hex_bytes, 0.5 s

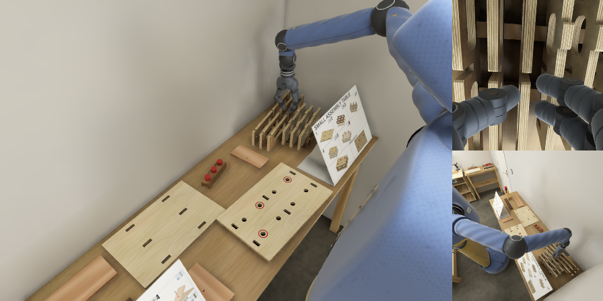R 264 925 1341, 7 100 -4, 84 -8 -53, 15, tips 0 -19 177, 15 18 178, -15 18 178. Base. Camera 1083, -3 67 74, 100 5 0

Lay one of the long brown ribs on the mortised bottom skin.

8487EC8937FE7FB81BE6E800800800800800800800800800800800800
